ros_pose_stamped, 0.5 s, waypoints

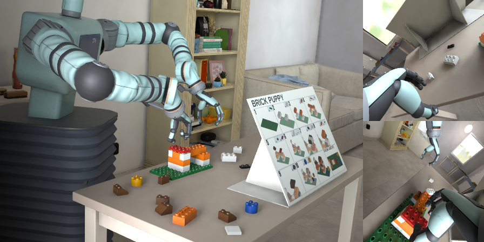R 441 -87 93, -6 4 -100, 55 84 0, 27, tips 13 12 91, 13 66 91, 6 37 61. L 500 201 102, 0 0 -100, -100 9 0, 46, tips 12 -10 104, 17 -68 105, 3 -68 105. Base. Camera 658 -1454 467, -15 96 -22, 99 17 5
right_pose: {position: {x: 0.4410, y: -0.0871, z: 0.0931}, orientation: {x: -0.285, y: -0.958, z: -0.010, w: 0.035}}
right_gripper: {position: 0.0274}
right_thumb: {thumb_x: 0.0131, thumb_y: 0.0117, thumb_z: 0.0908}
right_index: {index_x: 0.0131, index_y: 0.0664, index_z: 0.0913}
right_middle: {middle_x: 0.0055, middle_y: 0.0370, middle_z: 0.0613}
left_pose: {position: {x: 0.5001, y: 0.2013, z: 0.1017}, orientation: {x: -0.675, y: 0.738, z: 0.000, w: 0.000}}
left_gripper: {position: 0.0460}
left_thumb: {thumb_x: 0.0123, thumb_y: -0.0097, thumb_z: 0.1040}
left_index: {index_x: 0.0173, index_y: -0.0682, index_z: 0.1051}
left_middle: {middle_x: 0.0033, middle_y: -0.0684, middle_z: 0.1045}
base: {forward: 0.0000, left: 0.0000, turn_left: 0.000}

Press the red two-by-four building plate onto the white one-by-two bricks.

right_pose: {position: {x: 0.4421, y: -0.0871, z: 0.0946}, orientation: {x: -0.285, y: -0.958, z: 0.001, w: -0.004}}
right_gripper: {position: 0.0279}
right_thumb: {thumb_x: 0.0130, thumb_y: 0.0113, thumb_z: 0.0907}
right_index: {index_x: 0.0131, index_y: 0.0666, index_z: 0.0913}
right_middle: {middle_x: 0.0055, middle_y: 0.0371, middle_z: 0.0615}
left_pose: {position: {x: 0.5003, y: 0.2012, z: 0.1016}, orientation: {x: -0.675, y: 0.738, z: -0.001, w: 0.000}}
left_gripper: {position: 0.0457}
left_thumb: {thumb_x: 0.0122, thumb_y: -0.0097, thumb_z: 0.1040}
left_index: {index_x: 0.0173, index_y: -0.0683, index_z: 0.1051}
left_middle: {middle_x: 0.0032, middle_y: -0.0686, middle_z: 0.1046}
base: {forward: 0.0000, left: 0.0001, turn_left: 0.000}
